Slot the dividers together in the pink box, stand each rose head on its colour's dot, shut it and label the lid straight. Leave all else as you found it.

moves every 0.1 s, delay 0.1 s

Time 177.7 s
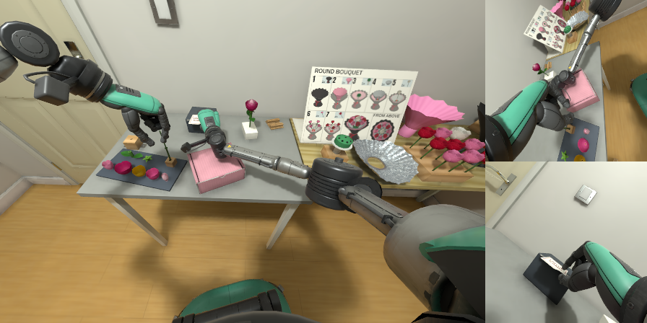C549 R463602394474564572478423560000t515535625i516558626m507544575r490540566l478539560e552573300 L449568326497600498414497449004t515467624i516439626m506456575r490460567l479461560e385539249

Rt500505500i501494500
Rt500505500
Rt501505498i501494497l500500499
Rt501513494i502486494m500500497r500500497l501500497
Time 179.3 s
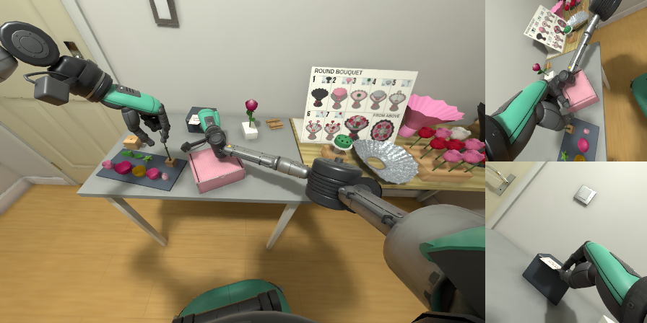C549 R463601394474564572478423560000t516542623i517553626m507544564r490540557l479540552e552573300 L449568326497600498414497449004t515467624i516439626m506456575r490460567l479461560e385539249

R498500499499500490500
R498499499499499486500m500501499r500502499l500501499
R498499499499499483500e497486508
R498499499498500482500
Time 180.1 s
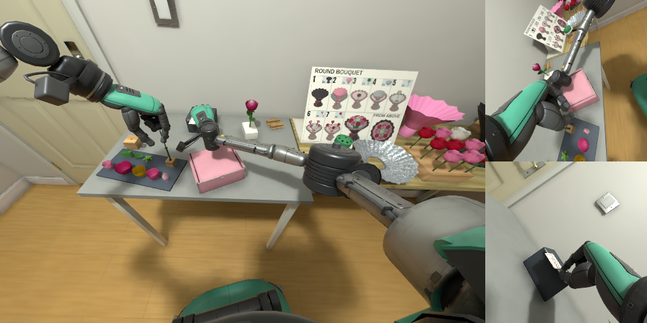C549 R462600394498571571452437562000t516542623i517553626m507546562r490543556l478542551e548565304 L449568326497600498414497449004t515467624i516439626m506456575r490460567l479461560e385539249

R499498500499500482500
R499498500499500481500
R499498500498501481500
R499497500498501483500
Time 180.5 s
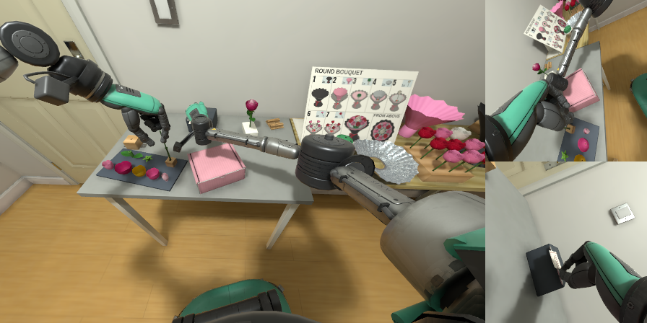C549 R461599394518570569436455562000t516542623i517553626m507546562r490543556l478542551e541560305 L449568326497600498414497449004t515467624i516439626m506456575r490460567l479461560e385539248

R500496500499500484500
R499495500499500487500
R498493501499500490500t503517493i504477489
R498494500499500493500
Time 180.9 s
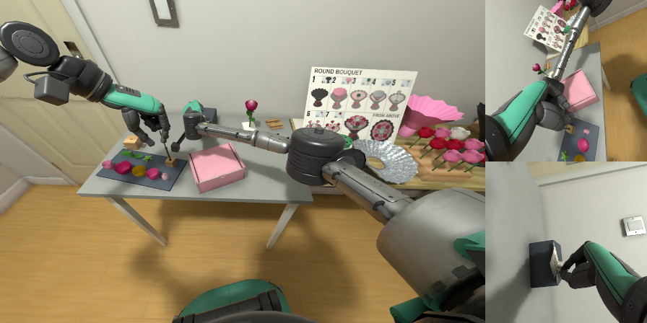C549 R461597394533566568429469563000t514543623i517552625m507545562r490543556l478542551e536556305 L449568326497600498414497449004t515467624i516439626m506456575r490460567l479461560e385539249

R499495500500500496500
R500497500
hold
hold
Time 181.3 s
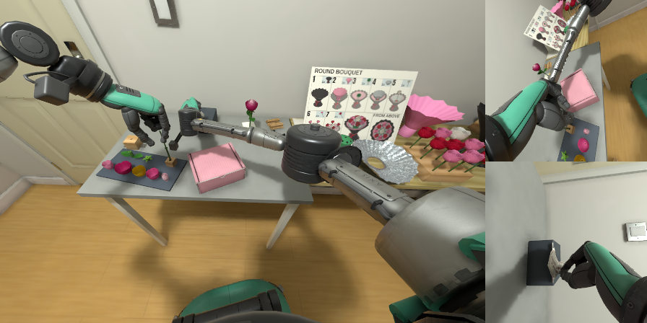C549 R461596394536564568428473564000t514543623i517552625m507545562r490543556l478542551e535556305 L449568326497600498414497449004t515467624i516439626m506456575r490460567l479461560e385539249

R500494500t504516493i504479490e501494502
R500487499t504514494i504481491
R502483498500500503500t504513495i503482492
R505484497500500506500t504512496i503484493
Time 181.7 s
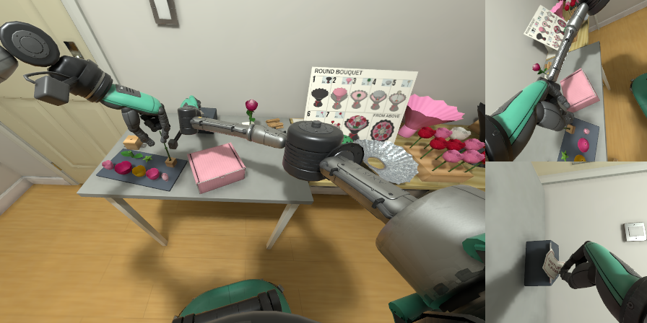C549 R461594394536564568427473563000t514543623i517552625m507545562r490543556l478542551e535554305 L449568326497600498414497449004t515467624i516439626m506456575r490460567l479461560e385539249

R508487496501500511500t504511496
R509488494501500514500t502511496
R511490492501500516500i501485493
R510489492501500517500t503510496
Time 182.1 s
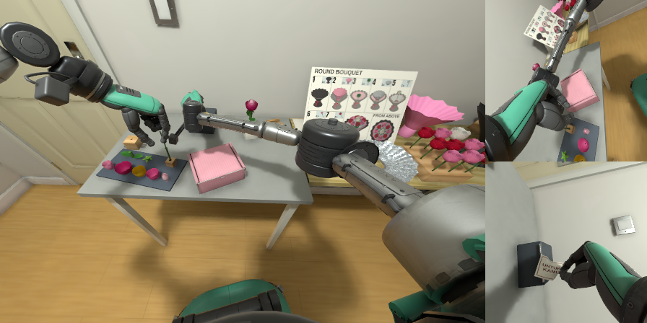C549 R463588392527568569432463563000t515542623i518552625m507545562r490543556l478542551e544554307 L449568326498600498414497449004t515467624i516439626m506456575r490460567l479461560e385539249

R510491493501500515500
R508492494501500513500e519503500
R506495496500500509500i503486494e513501500
R503496497500500506500
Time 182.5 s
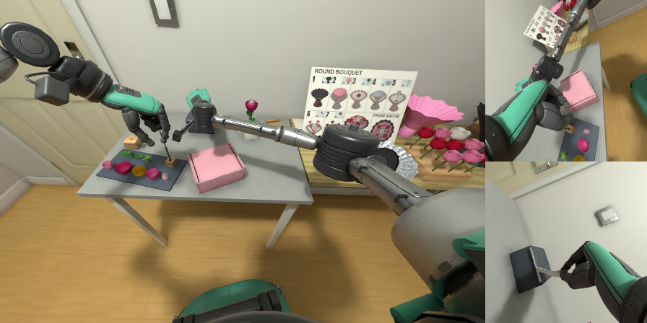C549 R466584389510571570442447562000t514542623i517551625m507545562r490543556l478542551e555557307 L449568326498600498414497449004t515467624i516439626m506456575r490460567l479461560e385539249

hold
hold
hold
R503499498499500503500t502508497i499487494
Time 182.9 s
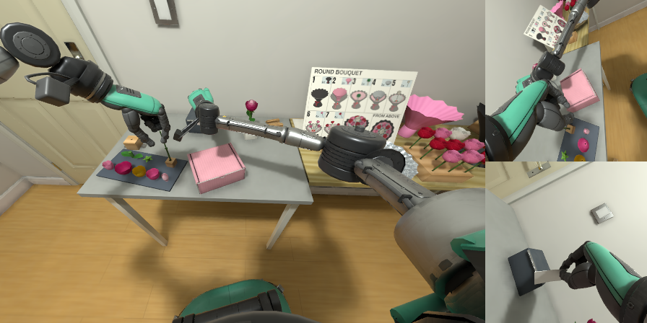C549 R467584389508571570444445562000t516542623i520551625m507545562r490543556l478542551e556557307 L449568326497600498414497449004t515467624i516439626m506456575r490460567l479461560e385539249

R507498494499499507500t502507498i498488495
R513496487498498512500t502506498i498489495
R517495480497497516500t503506498i500490496
R521494473497497518500t504506498i501491497
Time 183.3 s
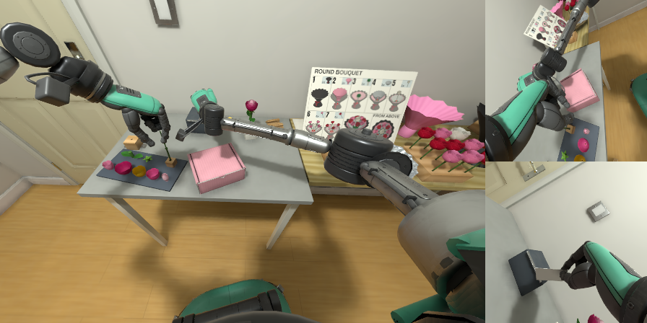C549 R470583385498573568450440562000t515541623i517551625m507545562r490543556l478542551e566560305 L449568326498600498414497449004t515467624i516439626m506456575r490460567l479461560e385539249

R522494467498498519500i501492497e543512485
R522495463497498519500e542511483
R521497461497498519500e539512480 L501500501
R519499460497498518500e535513477 L507505506499500500500e504498507
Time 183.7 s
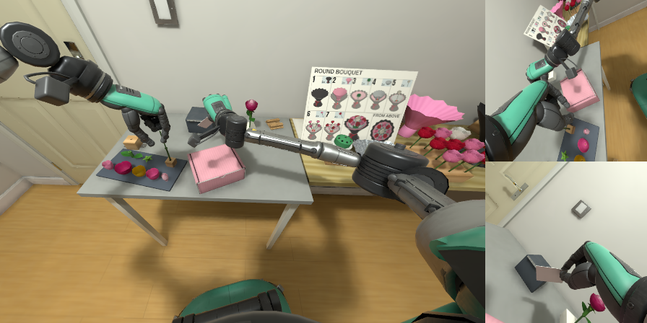C549 R477580374479572566463432563000t515541623i517552625m507545562r490543556l478542551e578564301 L449568326498600498414497449004t515467624i516439626m506456575r490460567l479461560e385539249

R517501460497498518500e531512475 L514510512498499500500
R515504462497498519500e528512474 L523518521
R514508463497498519500 L529524527500500500500
R513514464497498519500 L532528531502500500500
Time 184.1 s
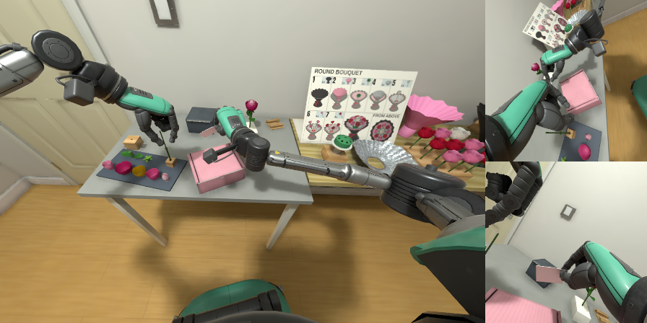C549 R484581356456565562482426565000t515541623i517552625m507545562r490543556l478542551e594570288 L456573332498600496415496448004t515467624i516439626m506456575r490460567l479461560e391541257

R513518467497498518500 L532527531503500500500
R510520475497498516500 L529525527502500500500
R506519484497498514500 L525522521500500500500
R503515492498499510500e503506490 L517517515
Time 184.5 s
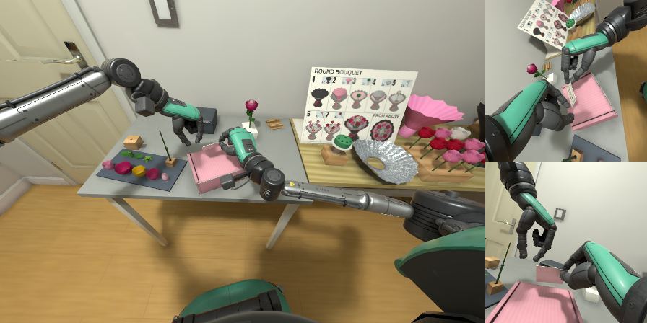C549 R488586345442556558496426567000t515541623i517552625m507545562r490543556l478542551e600575280 L467583343498600498414497449004t515467624i516439626m506456575r490460567l479461560e399544265

R501510496499499507500 L511512510501501501500
R500505499 L505506505
L502502502501500500500
hold
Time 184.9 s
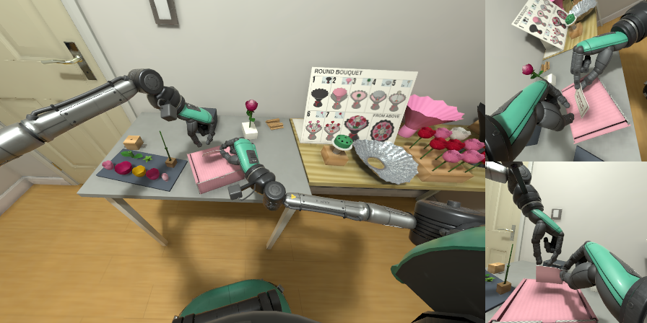C549 R489591343435551557503427568000t515541623i517552625m507545562r490543556l478542551e601577276 L472588348497600498414496449004t515467624i516439626m506456575r490460567l479461560e405546270

hold
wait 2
R500504501503500501500
R500509502506500502500
R500513502508500503500
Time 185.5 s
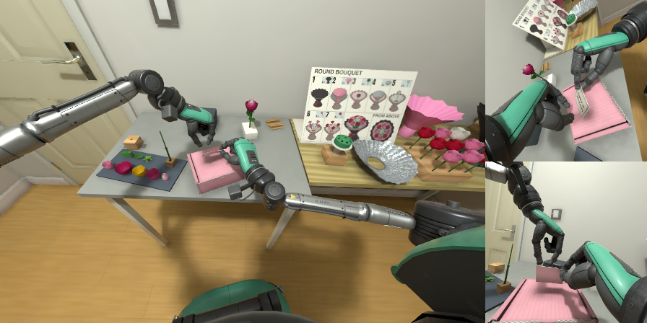C549 R489591343435549557503426567000t515541623i517552625m507545562r490543556l478542551e601577276 L472588348497600498414497449004t515467624i516439626m506456575r490460567l479461560e405546270

R500514502509500503500
R500514501507500503500
R501512500505500502500
R501510499
